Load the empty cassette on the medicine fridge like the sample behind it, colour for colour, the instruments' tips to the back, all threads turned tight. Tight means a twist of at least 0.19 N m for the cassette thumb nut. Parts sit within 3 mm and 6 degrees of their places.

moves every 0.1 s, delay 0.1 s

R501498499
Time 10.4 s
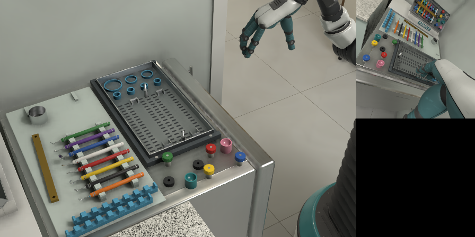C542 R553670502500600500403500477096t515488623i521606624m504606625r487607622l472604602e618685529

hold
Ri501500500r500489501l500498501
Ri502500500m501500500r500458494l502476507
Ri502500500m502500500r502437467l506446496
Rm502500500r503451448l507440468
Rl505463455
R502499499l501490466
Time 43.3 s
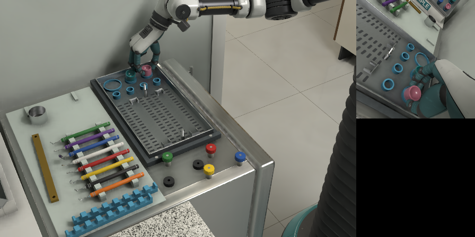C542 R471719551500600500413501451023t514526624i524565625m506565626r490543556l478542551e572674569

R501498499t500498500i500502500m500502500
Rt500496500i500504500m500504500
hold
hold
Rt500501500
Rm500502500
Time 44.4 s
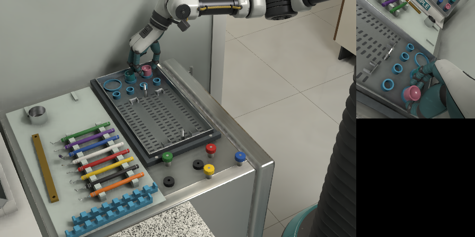C542 R471718551500600500413500451030t514524624i524569625m506570625r490543556l478542551e571673570

R502477499i500501500r500499502l500499501
R502477500t501500500r501497503l501497503
R502481500i500501500r500499505l500499504
R502487499r500499504l501499503
Rl500501504
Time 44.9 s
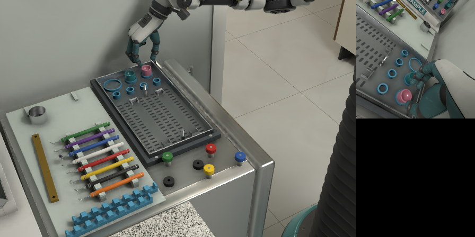C542 R471709551500600500413501451031t514524624i524570625m506570625r490541560l478540554e571669572

R501497500m501500500r500500502l501499504
R501498500r500500502l501499504
Rr500500502
Rt501499500i500502500m500499500
Rt500491502i498511502m499492496
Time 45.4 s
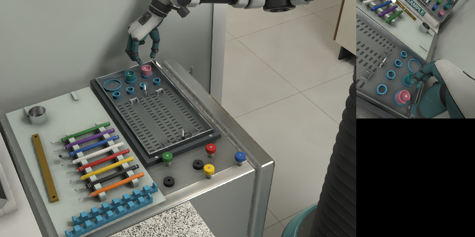C542 R471708551501600500413501451032t515524624i524570625m507570625r490541564l479539559e571669572

Rt500479502i496523502m498481479r500500501
Rt500470499i496529499m499475460
Rt500474497i494523496m501484459r500500502
Ri495512497m501496477
Rm501498491
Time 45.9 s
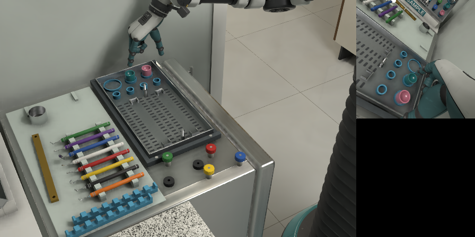C542 R471708551501600500413501451070t515490624i517605624m506544579r490540566l479539560e571669572

Rm500500495
hold
R502498496500499501500t500511501i499489501
R502498491501497502500i499488501
R502498483501494502500t500514501i500488500
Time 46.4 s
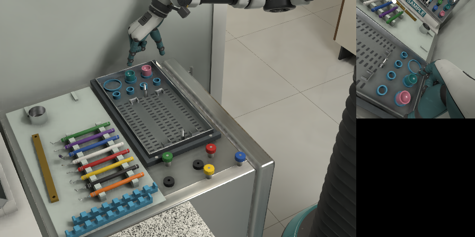C542 R471708549499600501414500449057t515497624i515594626m506544574r490540566l479539560e571670572

R502498474501491503500t500512500i500490500
R502498465501488504500t500512500i500489500
R502498457501485505500t500512500i500489500
R503498450501482506500t500511500i500489500
R503498443502480507500t500510500i500488500
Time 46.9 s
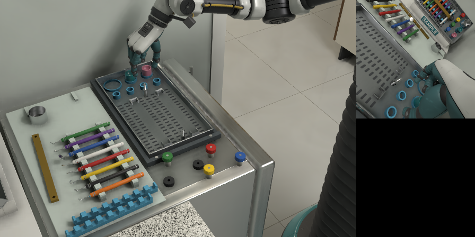C542 R472708530491600502428495430030t515515625i515577626m506544574r490540566l479539560e569676563

R503498439502479508500t500509500i500487500
R503498438502479508500t500509500i500493500
R503498438502478508500t500510500i500493500
R503498439501478508500t501503499i501493498
R503499439501478507500t500503500i500497500
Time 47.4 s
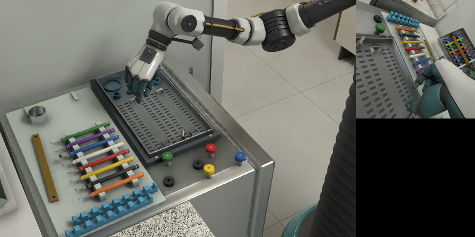C542 R472708497477597498462489408010t515528624i516563625m506544574r490540566l479539560e565683539

R503499439502478507500t500504499i500495499
R503498439502478508500t501511497i501491497m500500497r500500497l500501498
R503498441502479508500t500501500i500502500m500500501r500499500l500501500
R503498443502480508500m500500501r500500501
R502498450501482507500l500500501
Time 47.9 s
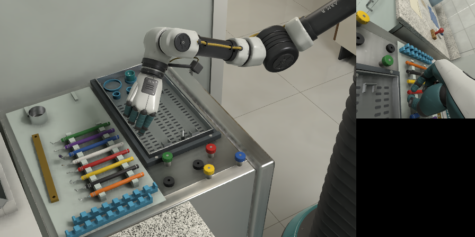C542 R473708466466594491501491400005t515532624i516561625m506544574r490540565l479539559e561679514

R502498458501484505500
R502498466501487504500
R502498475501491504500
R502498482500494503500
R502497490500496501500
